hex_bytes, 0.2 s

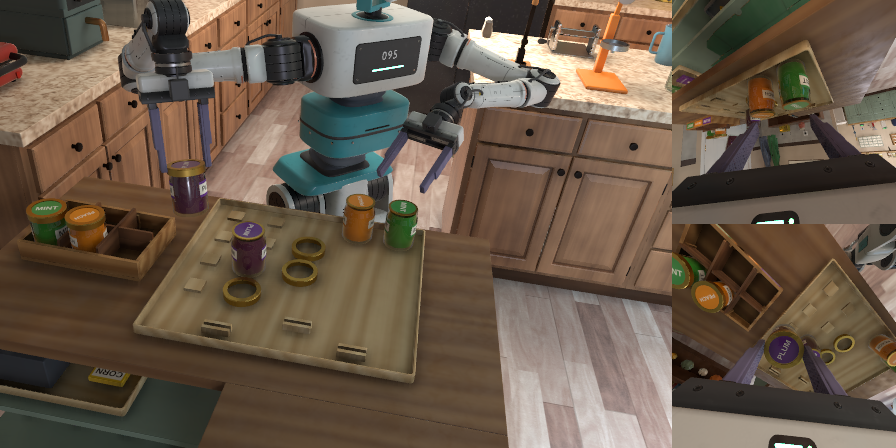R -245 522 985, 10 98 -19, 92 -2 40, 71. L 191 591 1113, -50 47 -73, 83 0 -57, 95. Base. Camera 1636, 4 54 84, 100 -8 0

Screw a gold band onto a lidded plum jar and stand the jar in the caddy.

84266F8EA81B8CD64E86880080080080080080041F800800800
